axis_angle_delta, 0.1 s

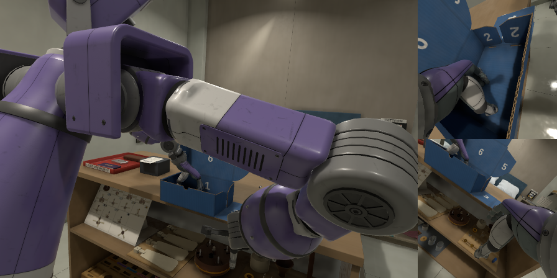R 370 -259 790, 28 17 -94, 93 21 31, 83, tips 15 -2 125, 21 96 125, 4 95 125, -12 107 122. L 546 31 822, -12 11 -99, -69 70 17, 56, tips 15 -9 124, 21 -79 125, 4 -82 124, -12 -85 122. Base. Camera -211 -473 1192, 86 48 -15, 49 -87 6

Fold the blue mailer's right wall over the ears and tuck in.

right position: -0.9 -0.6 -2.2; rotation: 0.52 -0.85 -0.13 7.7; gripper: 8.3; index: 0.0 0.1 0.0; middle: 0.0 0.0 -0.1; ring: 0.0 0.1 0.0
left position: -0.3 0.4 -1.3; rotation: 0.79 0.62 0.01 2.2; gripper: 6.6; thumb: 0.0 0.0 0.0; index: 0.0 -1.2 0.1; middle: 0.0 -0.7 0.2
base: 0.0 0.0 0.0
